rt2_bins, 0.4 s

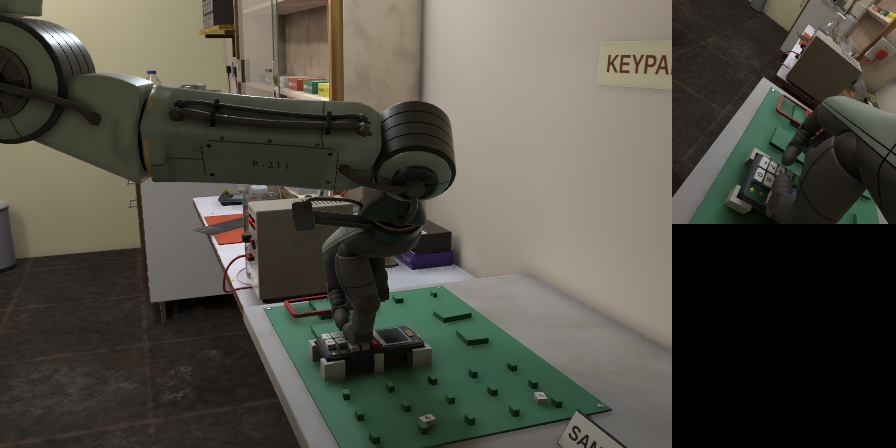R 463 89 28, -3 1 -100, -17 99 1, 5, tips 22 38 128, 24 72 131, 8 53 78, -13 51 69. Base. Camera 397 -592 342, 7 96 -26, 100 -8 -1

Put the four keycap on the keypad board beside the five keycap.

0 128 128 129 128 128 128 233 128 127 128 128 128 128 128 128 128 128 128 128 128 128 128
